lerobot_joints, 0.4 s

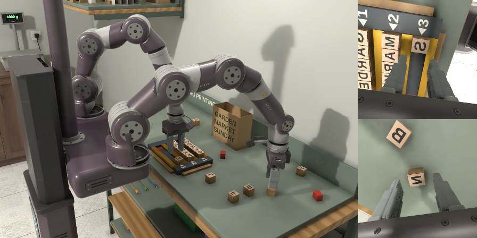R joints 16 49 18 71 0 42 23, 530 -321 877, 0 1 -100, 62 78 0, 52. L joints -32 13 46 98 2 22 118, 340 12 894, 0 -2 -100, -100 3 0, 36. Torso joints 725. Base. Camera -261 -966 1526, 49 78 -40, 85 -53 2
{"right_j1.pos": 15.7, "right_j2.pos": 49.5, "right_j3.pos": 18.0, "right_j4.pos": 70.6, "right_j5.pos": 0.3, "right_j6.pos": 42.1, "right_j7.pos": 22.5, "right_grip.pos": 55, "left_j1.pos": -31.7, "left_j2.pos": 13.3, "left_j3.pos": 45.8, "left_j4.pos": 98.3, "left_j5.pos": 2.1, "left_j6.pos": 21.9, "left_j7.pos": 117.9, "left_grip.pos": 38, "t1.pos": 725.2, "forward.pos": 0.0, "left.pos": 0.0, "turn_left.pos": 0.0}

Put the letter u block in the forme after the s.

{"right_j1.pos": 15.7, "right_j2.pos": 49.5, "right_j3.pos": 18.0, "right_j4.pos": 70.6, "right_j5.pos": 0.3, "right_j6.pos": 42.1, "right_j7.pos": 22.5, "right_grip.pos": 55, "left_j1.pos": -11.4, "left_j2.pos": 6.2, "left_j3.pos": 47.9, "left_j4.pos": 106.4, "left_j5.pos": 1.8, "left_j6.pos": 19.7, "left_j7.pos": 85.0, "left_grip.pos": 55, "t1.pos": 725.2, "forward.pos": 0.0, "left.pos": 0.0, "turn_left.pos": 0.0}
